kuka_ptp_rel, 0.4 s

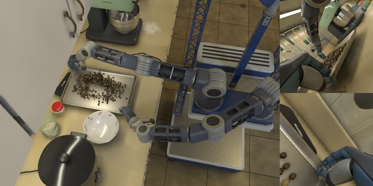R joints 88 79 -43 25 56 43 -22, 141 -929 33, -1 -6 -100, 0 -100 6, 5, tips 17 33 101, 16 55 106, 4 48 106, -11 45 102. L joints -40 87 68 48 7 47 -93, 365 -566 32, -41 -41 -81, 56 59 -58, 0, tips 13 -31 104, 18 -41 105, 5 -41 104, -10 -47 102. Torso joints 558. Camera 1013 -343 1341, -51 -11 -86, -20 98 -1

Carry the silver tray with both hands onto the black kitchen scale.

R: PTP_REL {A1 -0.81, A2 -3.05, A3 0.17, A4 2.48, A5 -0.55, A6 1.14, A7 -0.63}
R: GRIP(29.7)
R: SET_thumb({thumb_x -2.6, thumb_y -8.4, thumb_z 2.0})
R: SET_index({index_x 1.6, index_y 2.5, index_z -0.2})
R: SET_middle({middle_x -0.5, middle_y 8.2, middle_z -0.4})
R: SET_ring({ring_x 0.0, ring_y 9.3, ring_z 0.0})
L: PTP_REL {A1 -0.06, A2 0.04, A3 0.00, A4 -0.15, A5 -0.03, A6 0.08, A7 0.02}
